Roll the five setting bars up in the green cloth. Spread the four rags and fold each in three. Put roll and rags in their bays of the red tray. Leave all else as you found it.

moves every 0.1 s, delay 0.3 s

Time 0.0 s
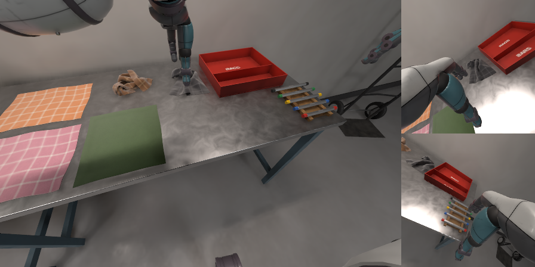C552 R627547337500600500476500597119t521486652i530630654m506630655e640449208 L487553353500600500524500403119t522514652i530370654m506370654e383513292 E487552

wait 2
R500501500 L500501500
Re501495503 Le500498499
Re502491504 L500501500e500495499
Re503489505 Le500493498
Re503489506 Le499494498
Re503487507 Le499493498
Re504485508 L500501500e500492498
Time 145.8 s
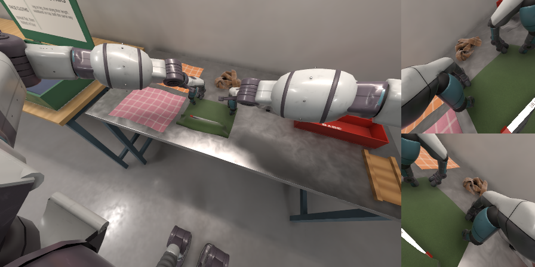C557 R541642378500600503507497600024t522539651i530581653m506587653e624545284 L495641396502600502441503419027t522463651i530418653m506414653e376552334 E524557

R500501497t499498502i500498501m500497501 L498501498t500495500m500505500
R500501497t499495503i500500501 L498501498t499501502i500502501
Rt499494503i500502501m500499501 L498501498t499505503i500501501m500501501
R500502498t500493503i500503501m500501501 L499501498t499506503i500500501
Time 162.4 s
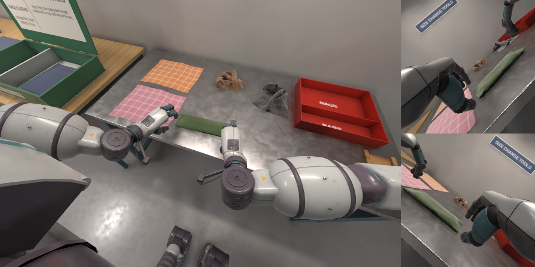C557 R528627324514585551506447585047t521524653i530592655m506592655e633579263 L465630348520581554446556437049t521476653i530408655m506407654e340544292 E524557

R495493506491502505500t500488500i500512500m500511500 L489486522488502505500
R494496507492502504500i500509500m500509500 L489486522488503505500
R493498508492502503500t501495500 L490487522488503505500
R492498510493503502500 L491488522488502505500
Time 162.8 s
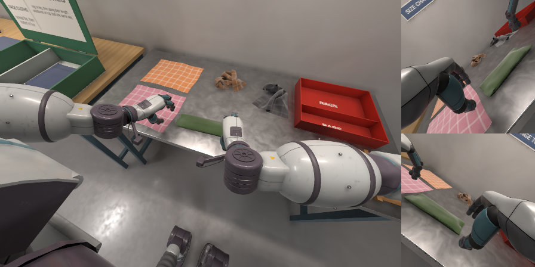C557 R526621325506593537514463592076t521510653i530606655m506606655e634574264 L460624356516590540441541431050t521477653i530407655m506407654e336537285 E524557

R490498512493503502500e488497516 L491489522488502505500e504495508
R488498513492502502500e487496517 L491489521488502505500e505497511
R487498515492502502500e486497518 L492490519488502505500
R486498516492503502500e484499518 L493491518489502505500
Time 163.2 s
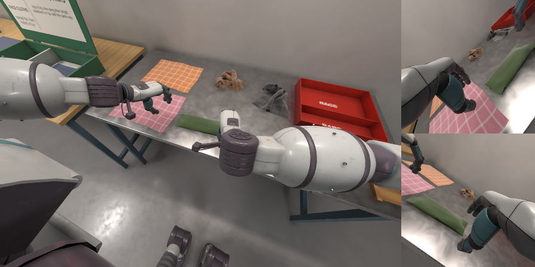C557 R523620328503596526519474595090t522503653i530613655m506613655e631573268 L455619365510597524436524427050t521477653i530407655m506407654e336534284 E524557

R486498517492503502500e483499518 L494492516491502504500
R486497517493503502500e483498517 L495494513492502504500
R486499517493502502500 L496496509494502503500
R486498517494502501500 L498496506496501502500
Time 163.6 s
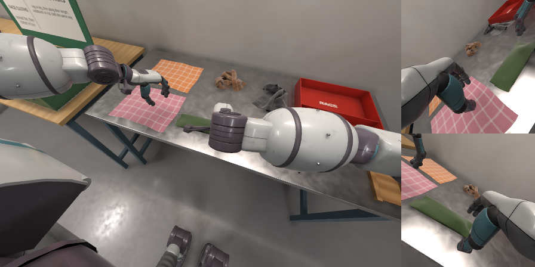C557 R517620334501599514523486596090t522503653i530613655m506613655e625572275 L452615372503600508432508427050t521477653i530407655m506407654e338535289 E524557

R486499517494502501500 L499498504
R486499516494502501500
R487499515494502501500
R489500514495502501500e485497513
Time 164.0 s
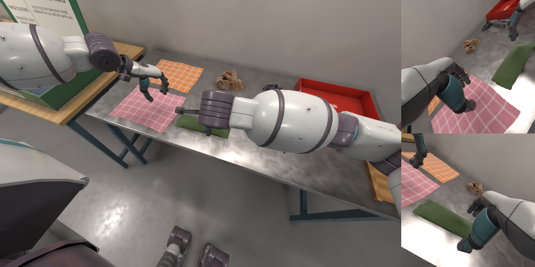C557 R511619341499600504527496596090t522503653i530613655m506613655e618572282 L450614375500600500431500428050t521477653i530407655m506407654e339537293 E524557

R490500513496502501500
R491499511497501500500
R493499508497501500500
R495500507
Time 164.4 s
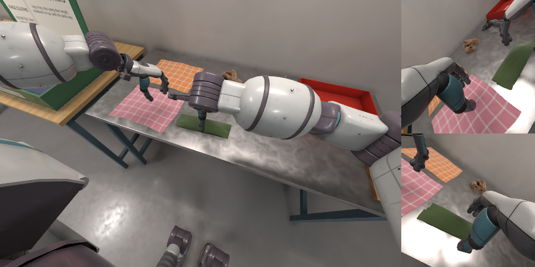C557 R506619346498600496530505595090t522503653i530613655m506613655e611572288 L450613376500600500431500428050t521477653i530407655m506407654e340537293 E524557

R497500504499501501500
hold
hold
R503501500503498499500m500499500 L501501499501500499500
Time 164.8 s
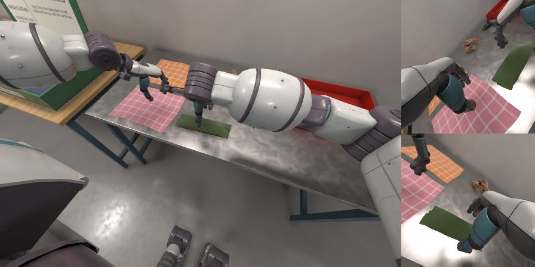C557 R503619350498600492531508595090t522503653i530613655m506613655e606572291 L450613376500600500431500428050t521477653i530407655m506407654e340537293 E524557

R505501501506497499500t500504500i500497500m500496500 L502501499502500499500
R508502501509496498500t500508500i500493500m500492500 L504501499502500499500
R510502501512495498500t500511500i500490500m500490500 L506500498503500499500
R512503501514493498500t500511500i500489500m500489500e519497487 L506502498504500499500
